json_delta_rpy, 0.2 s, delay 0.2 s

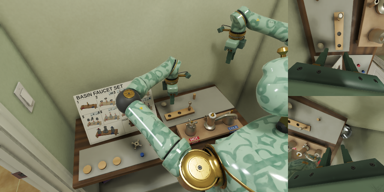R 565 -173 1140, 0 -1 -100, 59 -81 1, 32. L 529 154 995, -1 0 -100, -98 22 1, 49. Base. Camera -97 381 1675, 71 -9 -70, -23 -97 -10

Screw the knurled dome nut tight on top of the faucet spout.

{"left": {"position": {"x": 29.3, "y": 8.3, "z": -26.9}, "rotation": {"roll": 0.2, "pitch": -0.4, "yaw": 6.2}}}
